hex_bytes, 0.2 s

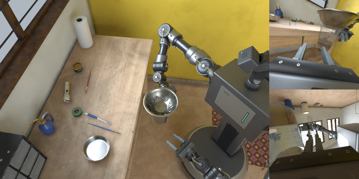R 181 1201 762, 38 21 -90, 92 5 40, 10. L 148 1225 544, -69 6 72, 72 0 69, 50. Camera 2104, -4 80 60, 100 6 0

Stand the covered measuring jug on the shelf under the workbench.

8EB80D830800800800FED7127FD80D8008008008C0
